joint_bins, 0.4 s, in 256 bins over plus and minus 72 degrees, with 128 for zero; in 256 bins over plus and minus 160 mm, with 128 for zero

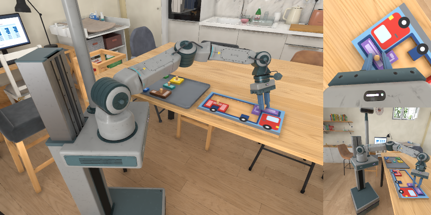R joints -48 78 -70 54 47 70 65, 732 189 36, 19 -36 -91, -89 -46 -1, 27. Torso joints 585. Base. Camera 272 -596 555, -4 83 -56, 100 3 -2

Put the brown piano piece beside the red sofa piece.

128 128 128 128 128 128 128 77 128 128 128 128
